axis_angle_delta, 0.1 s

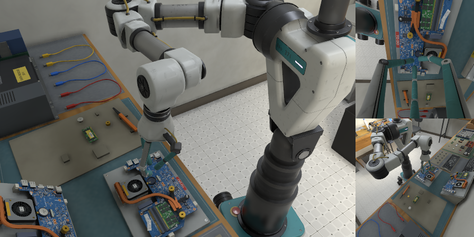R 419 -5 63, 8 -7 -99, 98 -20 9, 17, tips 0 -8 197, 15 9 199, -16 9 199. Base. Camera 491 488 694, -20 -71 -68, -96 28 0

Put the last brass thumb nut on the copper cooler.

position: 2.6 -6.9 0.1; rotation: -0.05 0.09 0.99 33.5; gripper: 2.4; thumb: 0.0 -0.9 0.2; index: -0.1 0.0 0.0; middle: 0.0 0.0 0.0
